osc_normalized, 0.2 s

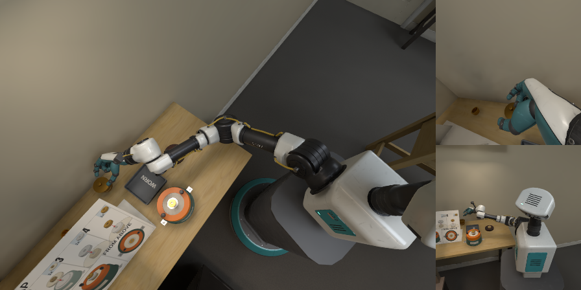R 574 -607 1025, 81 23 -54, 28 -96 1, 29, tips 15 16 124, 16 76 125, 6 44 74, -10 40 66, -21 39 60. Base. Camera 351 -229 1792, -24 -26 -94, -77 63 2

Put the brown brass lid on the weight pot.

[-0.025, 0.024, 0.005, 0.009, -0.009, 0.002, 0.40, 0.000, 0.000, 0.000, 0.000, 0.000, 0.000, 0.000, 0.000, 0.000, 0.000, 0.000, 0.000, 0.000, 0.000, 0.000, 0.000, 0.000, 0.000]
